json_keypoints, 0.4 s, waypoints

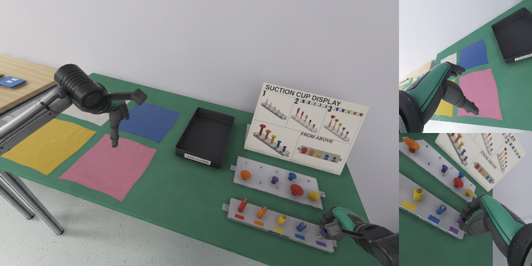R 407 -443 54, 3 -5 -100, 95 -32 4, 8, tips 16 33 124, 24 57 125, 7 55 125, -10 43 56, -22 42 51. L 622 192 228, 0 0 -100, -100 -1 0, 96, tips 15 12 123, 21 -106 124, 4 -106 125, -13 -107 122, -28 -104 102. Base. Camera 191 21 619, 74 -11 -67, -4 -99 11
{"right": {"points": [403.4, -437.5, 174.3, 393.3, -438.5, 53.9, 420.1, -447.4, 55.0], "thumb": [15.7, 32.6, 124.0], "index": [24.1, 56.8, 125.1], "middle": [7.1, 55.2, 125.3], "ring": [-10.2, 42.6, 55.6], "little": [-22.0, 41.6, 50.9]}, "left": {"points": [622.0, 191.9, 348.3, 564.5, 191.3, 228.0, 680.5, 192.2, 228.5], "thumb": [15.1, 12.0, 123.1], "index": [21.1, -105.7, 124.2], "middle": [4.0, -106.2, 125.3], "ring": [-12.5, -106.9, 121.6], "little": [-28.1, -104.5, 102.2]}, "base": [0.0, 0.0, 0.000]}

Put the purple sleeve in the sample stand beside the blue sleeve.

{"right": {"points": [403.2, -437.1, 163.1, 397.0, -439.4, 42.9, 416.0, -445.7, 43.7], "thumb": [15.5, 48.2, 118.9], "index": [22.5, 50.4, 123.0], "middle": [5.8, 44.5, 119.5], "ring": [-10.3, 42.9, 55.2], "little": [-21.5, 41.6, 50.9]}, "left": {"points": [622.1, 192.0, 348.1, 564.6, 191.3, 227.9, 680.6, 192.3, 228.4]}}
